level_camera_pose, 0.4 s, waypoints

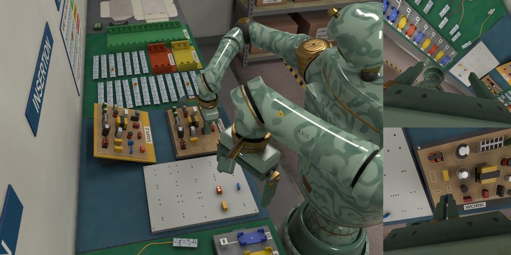R 50 868 933, 0 100 -1, -24 1 97, 6. L 102 572 454, 0 100 0, -66 0 75, 110. Base. Camera 931, -1 68 74, 100 1 0
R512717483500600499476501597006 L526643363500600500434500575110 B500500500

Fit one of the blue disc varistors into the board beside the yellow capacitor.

R512724485500600499480501598000
